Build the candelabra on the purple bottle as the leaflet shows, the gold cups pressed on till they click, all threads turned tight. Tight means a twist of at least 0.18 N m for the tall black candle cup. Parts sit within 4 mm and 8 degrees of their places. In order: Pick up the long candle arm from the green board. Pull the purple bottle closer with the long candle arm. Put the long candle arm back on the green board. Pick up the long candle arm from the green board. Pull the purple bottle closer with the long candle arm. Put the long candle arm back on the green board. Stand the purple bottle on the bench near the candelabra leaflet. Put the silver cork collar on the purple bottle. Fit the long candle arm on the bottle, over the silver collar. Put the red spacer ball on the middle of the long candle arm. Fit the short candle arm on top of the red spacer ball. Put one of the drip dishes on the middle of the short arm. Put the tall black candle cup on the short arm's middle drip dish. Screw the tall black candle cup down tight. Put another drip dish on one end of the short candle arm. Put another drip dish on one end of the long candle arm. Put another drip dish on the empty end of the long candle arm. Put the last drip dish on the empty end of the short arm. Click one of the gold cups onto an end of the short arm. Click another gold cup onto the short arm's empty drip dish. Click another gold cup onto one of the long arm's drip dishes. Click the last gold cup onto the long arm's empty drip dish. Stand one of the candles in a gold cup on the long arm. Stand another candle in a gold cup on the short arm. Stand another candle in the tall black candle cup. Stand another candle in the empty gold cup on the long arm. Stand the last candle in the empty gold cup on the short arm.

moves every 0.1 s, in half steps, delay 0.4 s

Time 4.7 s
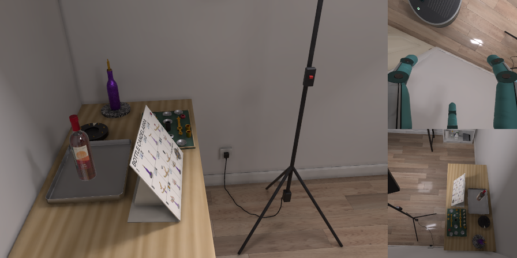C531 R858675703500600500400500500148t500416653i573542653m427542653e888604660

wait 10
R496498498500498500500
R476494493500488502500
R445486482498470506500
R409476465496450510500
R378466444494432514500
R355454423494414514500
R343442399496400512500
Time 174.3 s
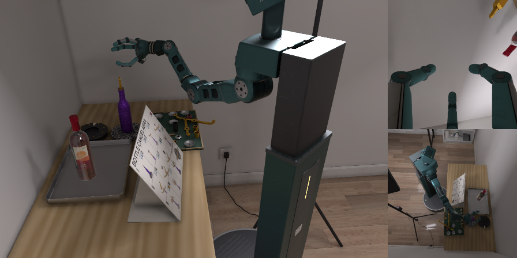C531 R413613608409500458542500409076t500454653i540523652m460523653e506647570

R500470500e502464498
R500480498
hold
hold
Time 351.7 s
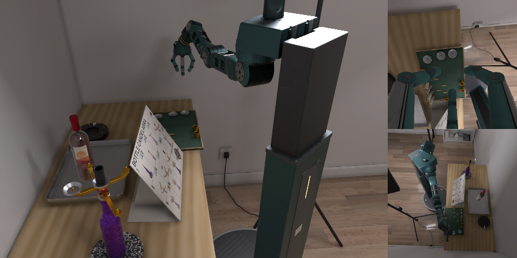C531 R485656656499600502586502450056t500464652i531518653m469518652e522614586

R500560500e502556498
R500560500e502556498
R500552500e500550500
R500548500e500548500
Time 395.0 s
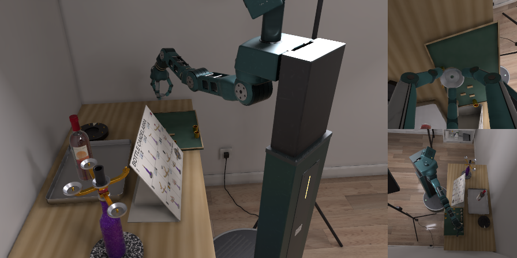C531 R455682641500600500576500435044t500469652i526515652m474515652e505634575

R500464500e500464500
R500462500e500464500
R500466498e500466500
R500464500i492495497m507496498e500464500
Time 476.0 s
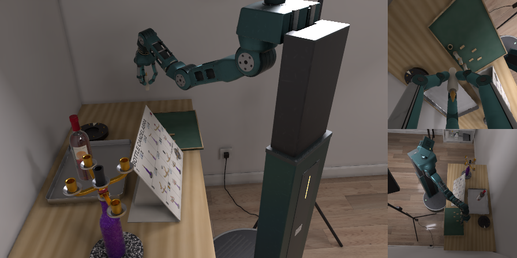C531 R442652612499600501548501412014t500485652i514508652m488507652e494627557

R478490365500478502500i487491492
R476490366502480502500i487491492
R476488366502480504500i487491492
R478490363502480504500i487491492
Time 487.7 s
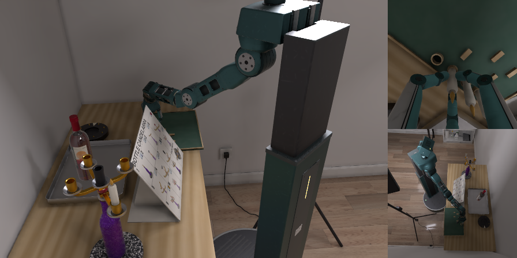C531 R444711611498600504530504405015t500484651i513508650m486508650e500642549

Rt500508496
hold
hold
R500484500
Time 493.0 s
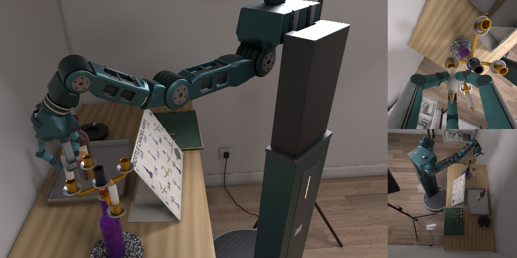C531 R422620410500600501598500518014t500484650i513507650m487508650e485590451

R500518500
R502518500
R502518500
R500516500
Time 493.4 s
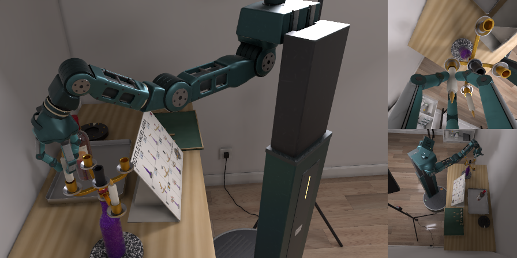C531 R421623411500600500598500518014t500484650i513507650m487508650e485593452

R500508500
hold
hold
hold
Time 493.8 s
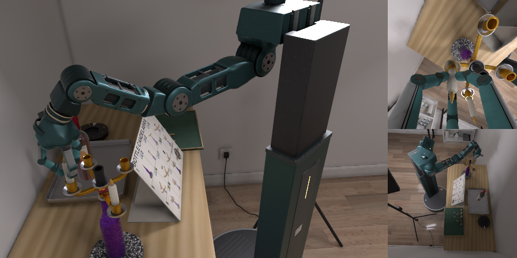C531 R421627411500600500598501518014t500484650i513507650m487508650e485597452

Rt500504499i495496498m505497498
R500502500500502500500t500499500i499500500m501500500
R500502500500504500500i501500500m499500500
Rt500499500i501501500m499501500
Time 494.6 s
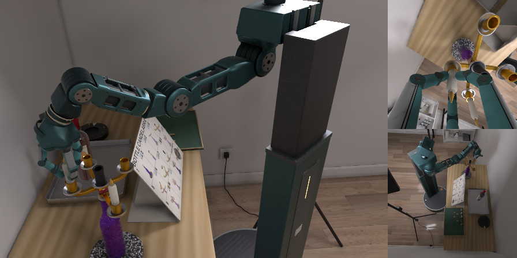C531 R421628411499600499599501516017t500483651i514508651m486508650e485597452

R500438502t500497501i504502501m497502501
R497430508498500502500t500497501i504502501m496502501
R486430519495510507500t500497501m497502501
R473444531491522511500i502501501
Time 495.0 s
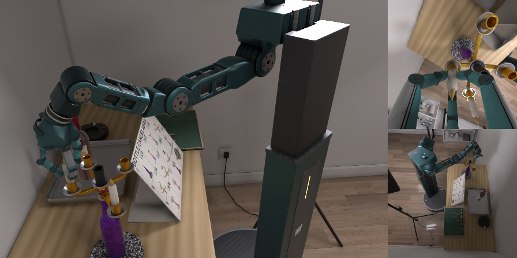C531 R421625411499600499599501515021t500481651i516509651m484509650e485596452

R458470544485542515500
R445494555482558520500
R435506562478570520500
R433504564474574518500
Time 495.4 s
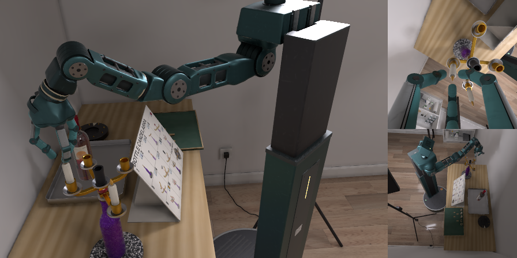C531 R419612413496600497599504510029t500477652i519511652m480511652e484587453

R436502566472576519500
R438502570469576517500
R440506572465576517500
R443508575463574517500
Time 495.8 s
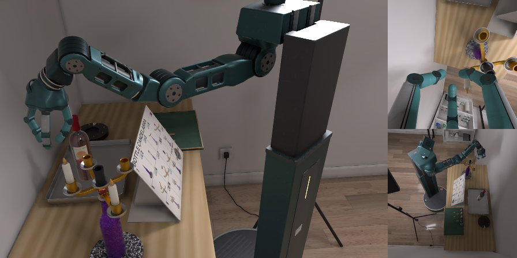C531 R407610424480597488593515467030t500477653i520512653m480512652e481591457

R447514577461572516500
R451514577461570514500
R453516579459570512500
R457516580457568512500
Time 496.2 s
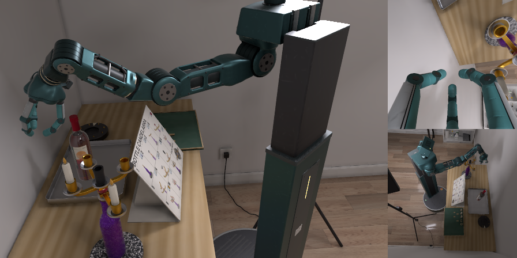C531 R393611438460590482560511421030t500477653i520512653m480512652e478593463

R461516584455566510500
R465518585452566506500
R470516589450564506500
R476514587450562506500
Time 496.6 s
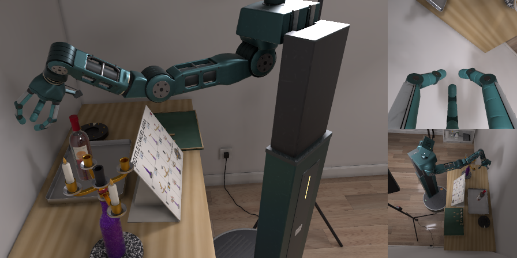C531 R383614455442580482514488402030t500477653i520512653m480512652e473594470

R480516588448562505500
R482516588448562505500
R486518590448560505500
R488516589446558505500
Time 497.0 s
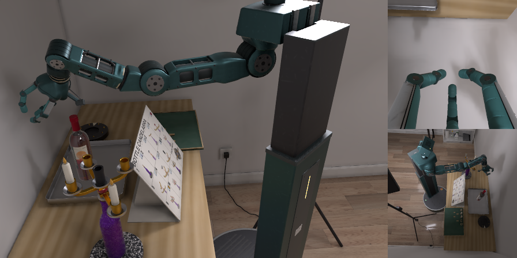C531 R375617472430570486472455415030t500477653i520512653m480512652e469594481

R490518593446558503500
R494520595446558501500
R501522598448556499500
R505522602448556499500
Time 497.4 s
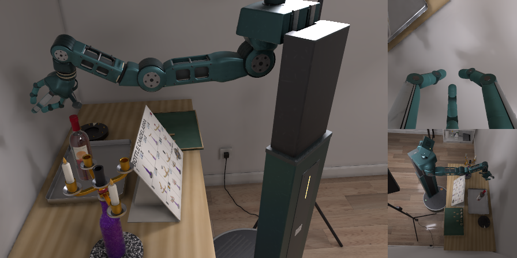C531 R372620491423564494445429456030t500477653i520512653m480512652e467596493

R511524603449558496500
R517526603449558493500
R523528602449560491500
R527532602451560490500
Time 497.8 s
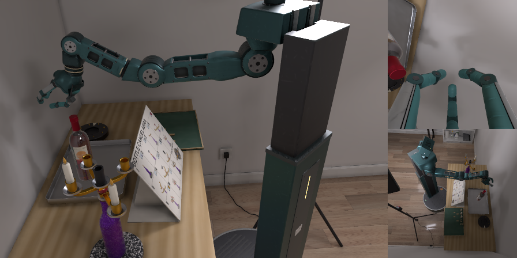C531 R371625511422562502438422510030t500477653i520512653m480512652e466599507

R533534603453562490500
R540536605453564488500
R545538602455566490500
R553542600457566490500
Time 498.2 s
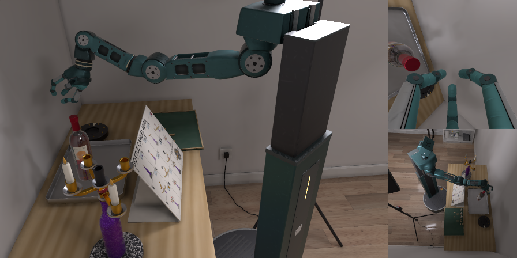C531 R375630532428569511450439561030t500477653i520512653m480512652e468601522

R559546597459568490500
R565548595459568488500
R572554592461570485500
R578556589465570485500
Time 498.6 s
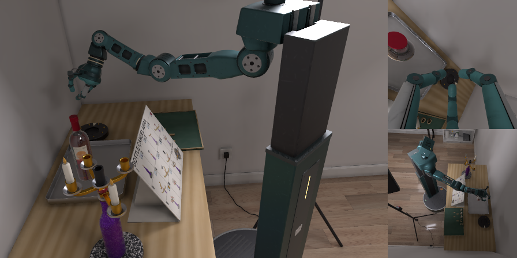C531 R384638554440578517484467593030t500477653i520512653m480512652e473606536

R586562581467570485500
R589564574471566485500
R593570570472562482500
R592572564476558482500
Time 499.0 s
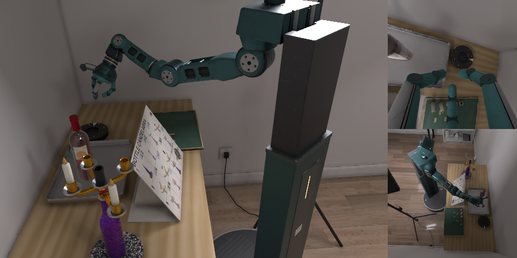C531 R398649573458589518530495595030t500477653i520512653m480512652e481616546

R595576556478554482500
R595578548480550482500
R588582538482542482500
R579584529484536483500
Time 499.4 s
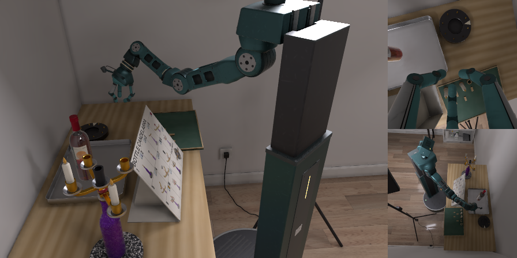C531 R417663589476596514570507571030t500477653i520512653m480512652e491627553

R562578519489526487500
R543568510493518489500
R526550504495510492500
R514534501497506494500
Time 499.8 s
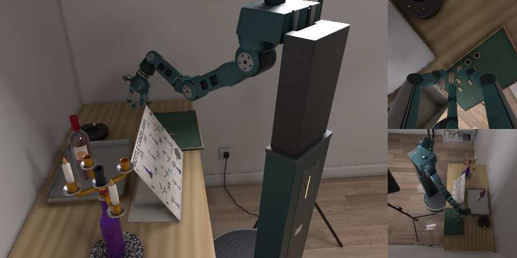C531 R436680598492600505590505543030t500477653i520512653m480512652e501637556

R506516501
R502506500
hold
hold
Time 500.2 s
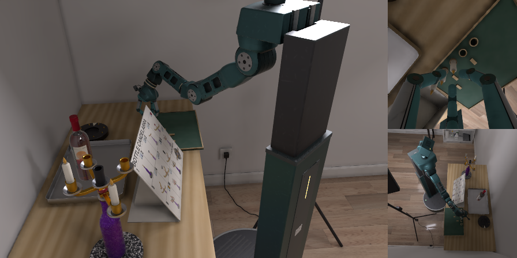C531 R445692599499600500595501532030t500477653i520512653m480512652e506641556

R498516500500498500500
R498536500500494500500
R498556498
R498562500500496502500
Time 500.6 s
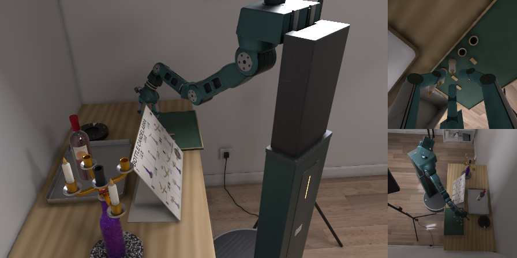C531 R446694599500600500595500531030t500477653i520512653m480512652e506642556

R500558500
R500544502t500503500i497498500m501499501
R502528500t500505500i495497500m503498501
R500514500t500505500m504498500
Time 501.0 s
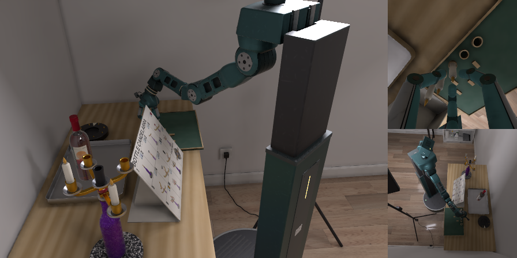C531 R445702599500600500594500534030t500477653i520512653m480512652e506641556

R500506500t500505500i495497500m505497500
Rt500505500i495497500m505497500
Rt500505500i495497500m505497500
Rt500501499i498499499m502499499
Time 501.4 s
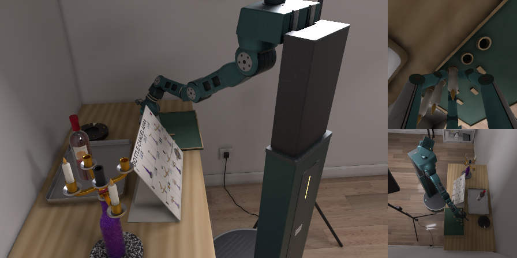C531 R445710599500600500594500534024t500480653i517510653m482511653e505640557

Rt500505497i493496495m507496495
Rt500509495i487493492m513493492
Rt500512494i484491491m516491491
hold
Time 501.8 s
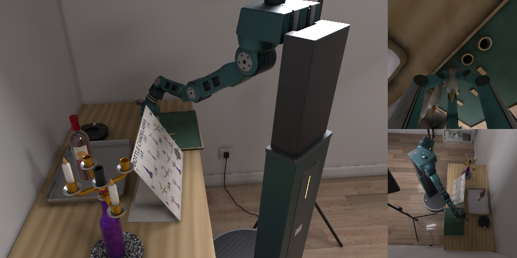C531 R445711599499600500594501534016t500485653i514508654m485509654e505639557

R500496500
R500484500
R500468500
R502456500
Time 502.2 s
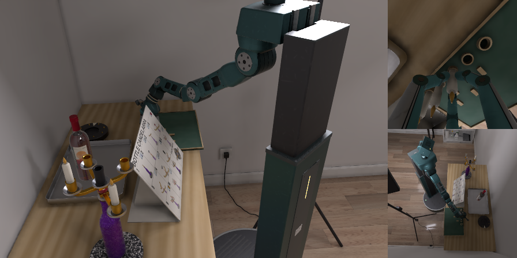C531 R445711599499600500594501534014t500485652i513507652m486508652e505639557

R500448498
R498436496498500498500
R491424491
R476408474498498498500
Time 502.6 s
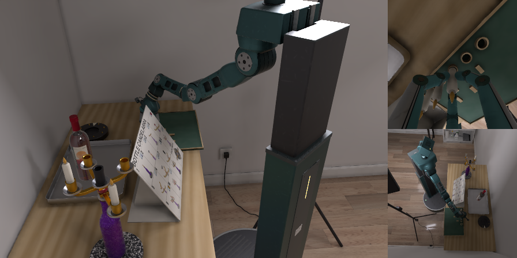C531 R445707599499600500594501534014t500485652i513507652m486508652e506640557

R462396455498494496500
R450396436498492496500
R447404424498490496500
R448416412498490498500
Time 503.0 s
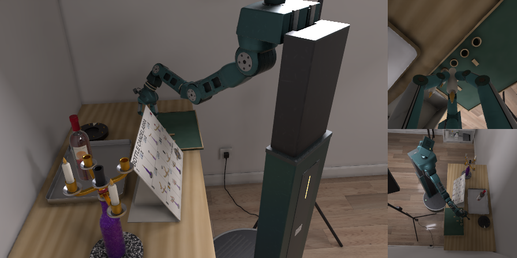C531 R444693598500600499594500534014t500485652i513507652m486508652e506641556

R451420404498490498500
R458430393498488500500
R464436387500488500500
R473446380500488500500
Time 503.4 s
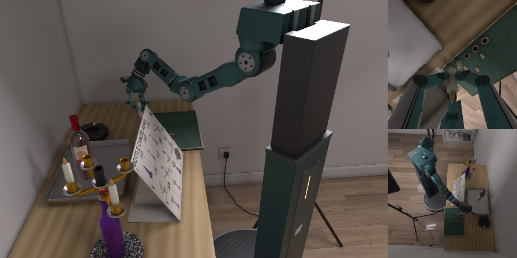C531 R434672584502600498592499540014t500485652i513507652m486508652e498636553

R477450378500490502500
R483456375498490502500
R487460373498490502500
R489464373498488500500
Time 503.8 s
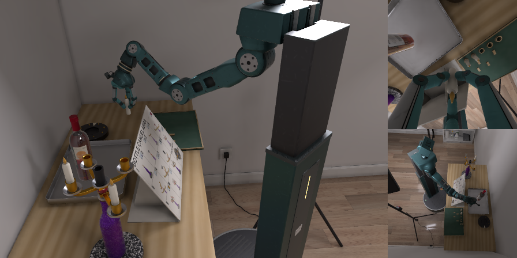C531 R426658562502600499588499547014t500485652i513507652m486508652e490634544

R490466370498488502500
R490466370498488502500
R492466370498488502500
R494466370498488500500
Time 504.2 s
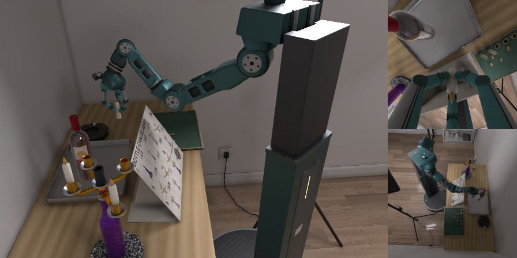C531 R422649536500600499584500554014t500485652i513507652m486508652e484635532

R498468370498488500500
R501466371498488502500
R505464371498486502500
R508464371500484502500
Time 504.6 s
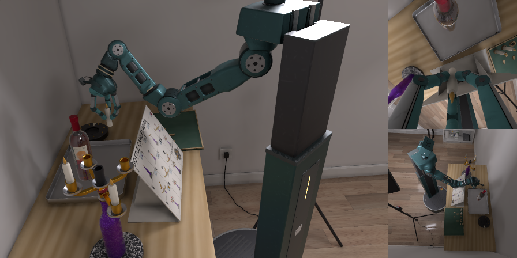C531 R420641509499600498579502561014t500485652i513507652m486508652e479634517

R514464370500484500500
R519462372500484500500
R525462373500484500500
R529462375500482502500
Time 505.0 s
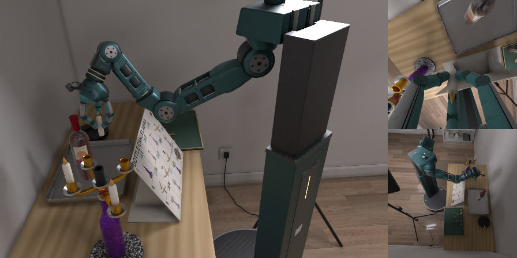C531 R421635482499600497573503568014t500485652i513507652m486508652e476629502

R533462377502482500500
R536466382502482500500
R536470390502484500500
R532476409500486500500
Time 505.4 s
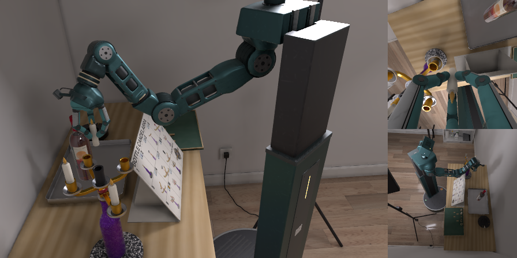C531 R425627455499600498565502576014t500485652i513507652m486508652e476622485

R526480427500490500500
R518488450500492498500
R511494467
R505496484
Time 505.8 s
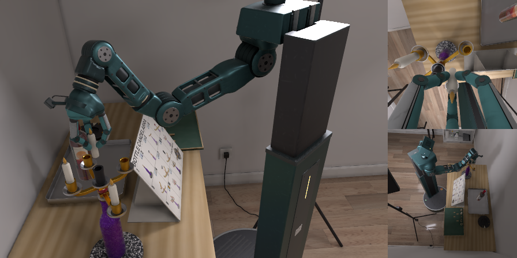C531 R432620432500600500555500584014t500485652i513507652m486508652e479614469

hold
hold
hold
hold
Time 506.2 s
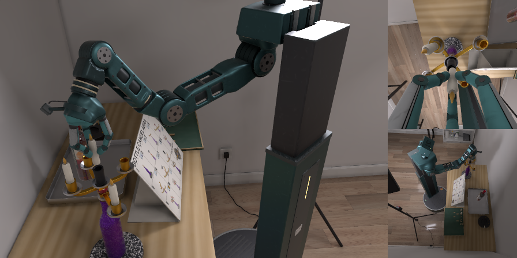C531 R436618422501600500551500586014t500485652i513507652m486508652e481609461

hold
R502500502
hold
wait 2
R500510500500498502500
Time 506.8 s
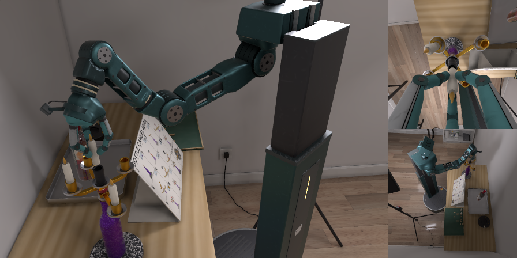C531 R436618422500600500551500586014t500485652i513507652m486508652e481609461

R502520498
R502524498
R502522500502500500500
R500520500
R500518500
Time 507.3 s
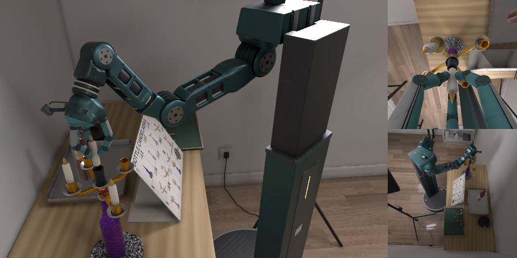C531 R436619422500600500550500587014t500485652i513507652m486508652e482610461

R500518500
R500516500
R500508500
hold
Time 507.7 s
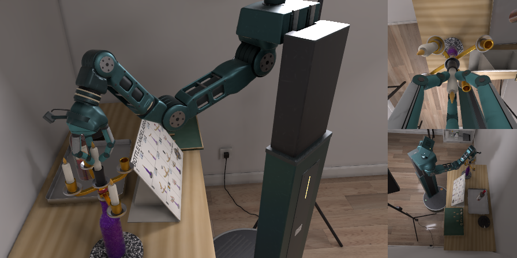C531 R436624421500600501550500587014t500485652i513507652m486508652e483614461

hold
R500502500500502500500t500505498i492495496m507495497
Rt500499500i499500500m501500500
R500502500500504500500i501500500m499500500
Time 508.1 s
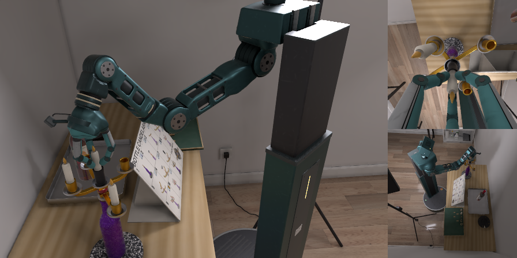C531 R436626421500600501550500587014t500485652i513507652m486508652e483616462

R500502500t500499500i501501500m499501500
R500502500500502500500t500498500i502501500m498501500
R500498500500502500500t500497500i502501500
R502480500t500494500i506503500m495503500
R502458500m496502500
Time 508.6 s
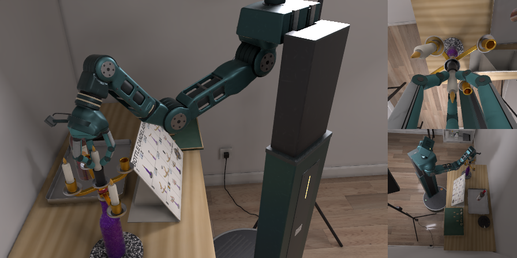C531 R436626421500600500552500586017t500484652i514508653m485509653e483616462

R500438500t500496500
R500430502
R497436508498500498500
R492454521496502498500
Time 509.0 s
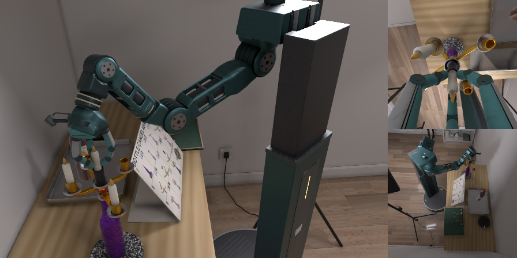C531 R436625421500600501553500585023t500480652i517510653m483510653e483615461

R478480550494502499500
R467502579492504501500
R457522604492504499500
R454532617492506499500
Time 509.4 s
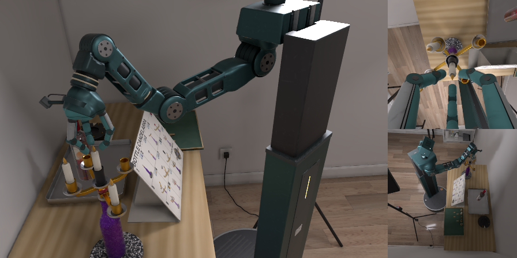C531 R436612422500600500553500585031t500476652i520512653m480512653e481605460

R457538622494506501500
R461542622498506500500
R465544622500504500500
R469546621500506500500
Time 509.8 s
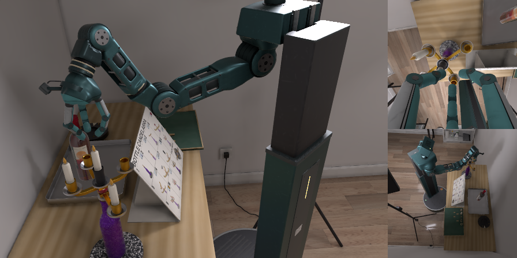C531 R430611436500600495555504584031t500476652i520512653m480512653e475607471

R473548621502506500500
R479550622504506500500
R485550622504506500500
R489550621504506500500
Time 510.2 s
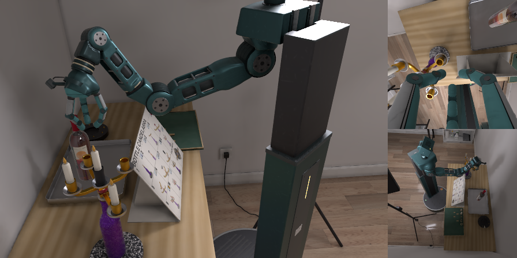C531 R421620461500600492558507581031t500476652i520512653m480512653e472615489

R491552623506504499500
R493552623506504499500
R495552623504504498500
R497550623502504498500
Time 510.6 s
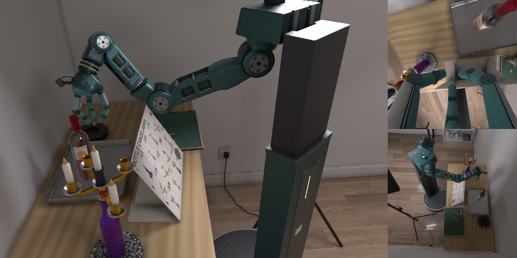C531 R417630486499600494561505579031t500476652i520512653m480512653e472622505

R499552625502504498500
R503552622502504500500
R507554620502504500500
R511556620502504500500
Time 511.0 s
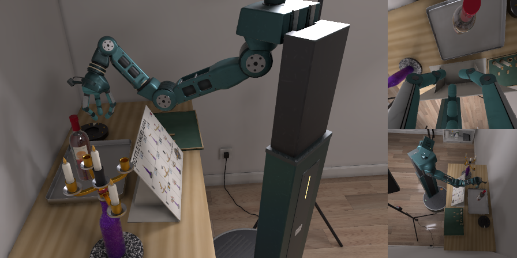C531 R415641512500600497564503577031t500476652i520512653m480512653e476627519

R517560617502506500500
R524564614502508500500
R536568607502508500500
R545572602502510500500
